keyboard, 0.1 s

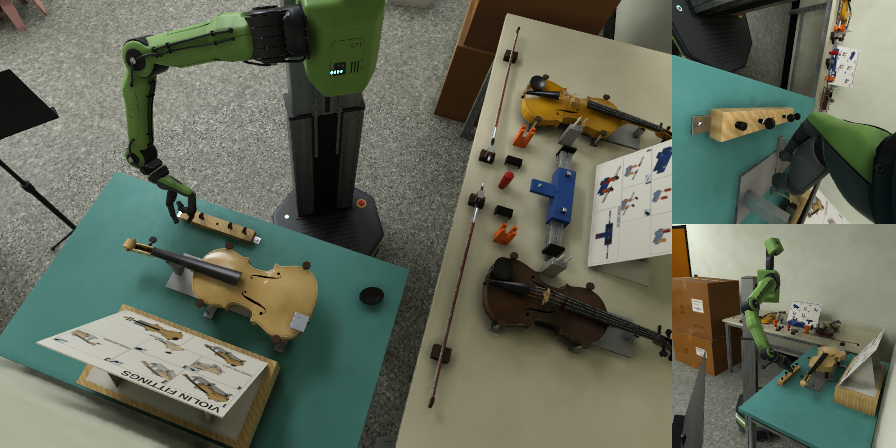R -428 1191 613, 0 59 -81, 97 19 14, 11, tips 15 28 124, 15 65 125, 6 44 75, -10 40 66. Base. Camera 1289, 3 89 45, 100 -3 0

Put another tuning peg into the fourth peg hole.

> d5 f2 w2 i3 e2 l2
